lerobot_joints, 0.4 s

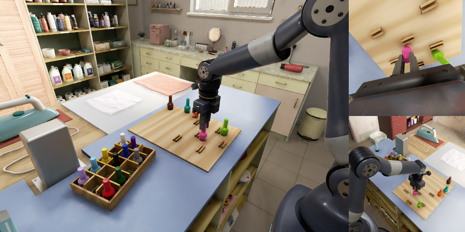R joints 9 32 86 0 61 -5, 504 -71 76, 0 1 -100, -8 -100 -1, 15. Torso joints 530. Base. Camera 205 499 492, 53 -68 -51, -78 -63 2
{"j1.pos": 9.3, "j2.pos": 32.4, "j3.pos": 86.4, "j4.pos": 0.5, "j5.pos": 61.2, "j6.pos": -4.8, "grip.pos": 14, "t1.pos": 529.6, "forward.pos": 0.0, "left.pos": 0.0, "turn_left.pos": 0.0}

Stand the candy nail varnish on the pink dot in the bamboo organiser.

{"j1.pos": 9.2, "j2.pos": 31.4, "j3.pos": 85.5, "j4.pos": 0.4, "j5.pos": 63.2, "j6.pos": -4.7, "grip.pos": 0, "t1.pos": 529.7, "forward.pos": 0.0, "left.pos": 0.2, "turn_left.pos": 0.0}
